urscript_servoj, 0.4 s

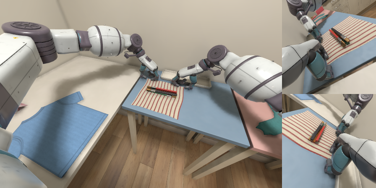R joints 109 25 -71 75 100 -72 -50, 829 30 -1, -1 1 -100, -6 100 1, 15, tips 24 33 133, 26 83 134, 9 55 92. L joints -50 131 74 79 131 -61 -70, 816 253 -1, 0 0 -100, -6 100 0, 15, tips 24 -33 133, 26 -83 134, 9 -54 93. Torso joints 287. Base. Camera 248 36 441, 65 32 -69, 44 -90 0
servoj([1.9072, 0.4291, -1.2443, 1.3005, 1.7508, -1.2517, -0.8666]) # right
rq_move(222) # right
set_thumb([0.024, 0.033, 0.133]) # right
set_index([0.026, 0.083, 0.134]) # right
set_middle([0.009, 0.055, 0.092]) # right
servoj([-0.8701, 2.2862, 1.2862, 1.3813, 2.2850, -1.0640, -1.2279]) # left
rq_move(223) # left
set_thumb([0.024, -0.033, 0.133]) # left
set_index([0.026, -0.083, 0.134]) # left
set_middle([0.009, -0.054, 0.093]) # left
set_torso([0.287])
set_base([0.000, 0.000, 0.0000])

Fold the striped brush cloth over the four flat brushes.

servoj([1.9068, 0.4221, -1.2459, 1.2964, 1.7468, -1.2500, -0.8645]) # right
rq_move(237) # right
set_thumb([0.023, 0.038, 0.133]) # right
set_index([0.026, 0.079, 0.135]) # right
servoj([-0.8724, 2.2904, 1.2834, 1.3814, 2.2825, -1.0595, -1.2249]) # left
rq_move(237) # left
set_thumb([0.024, -0.038, 0.133]) # left
set_index([0.026, -0.079, 0.135]) # left
set_base([0.000, 0.000, 0.0001])
